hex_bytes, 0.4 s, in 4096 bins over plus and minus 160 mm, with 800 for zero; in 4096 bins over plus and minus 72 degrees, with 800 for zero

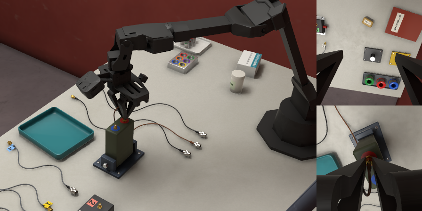R -35 778 987, 2 100 0, 61 -1 -80, 7. L -301 615 437, 6 100 4, -48 7 -88, 66. Camera 1734, 4 60 80, 100 -6 0

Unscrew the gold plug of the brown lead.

8068117FF7F68023B1FFF800800800800800800000
